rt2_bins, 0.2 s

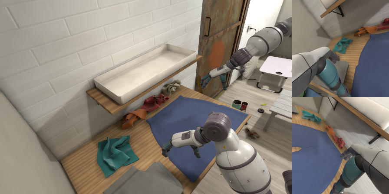R 627 -450 162, 5 -2 -100, 100 -6 5, 119, tips 21 -13 152, 30 130 154, 6 130 155. L 822 99 165, 0 0 -100, -100 0 0, 119, tips 21 13 152, 30 -130 154, 6 -130 154. Base. Camera 825 540 844, 23 -76 -61, -97 -20 -11

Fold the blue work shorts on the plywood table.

0 132 116 125 126 122 121 0 128 128 128 128 128 128 128 128 128 128 128 128 128 128 128 0 128 128 128 128 128 128 128 128 128 128 128 128
